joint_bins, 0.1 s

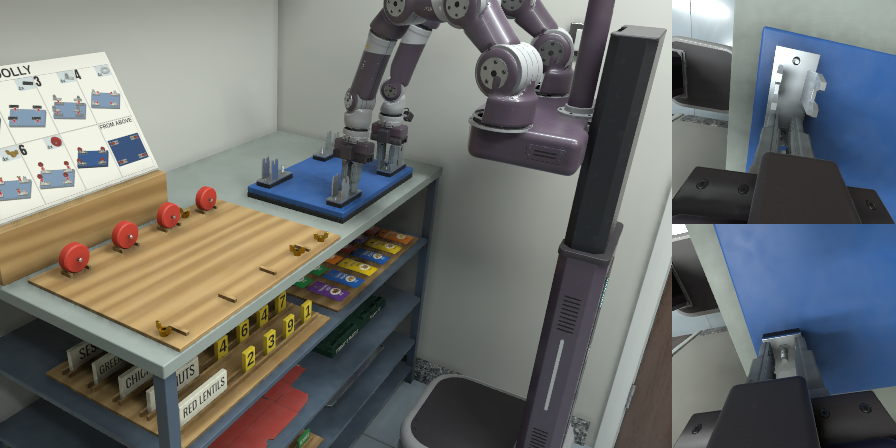R joints -12 43 37 81 0 18 -78, 445 -106 60, 0 0 -100, 100 0 0, 26. L joints -15 43 40 77 -17 23 121, 445 113 62, 0 12 -99, 100 0 0, 14. Torso joints 860. Base. Camera -254 1435 634, 44 -80 -42, -86 -50 5

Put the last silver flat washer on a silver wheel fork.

128 128 128 128 128 128 128 70 128 128 128 128 128 128 128 70 128 128 128 128
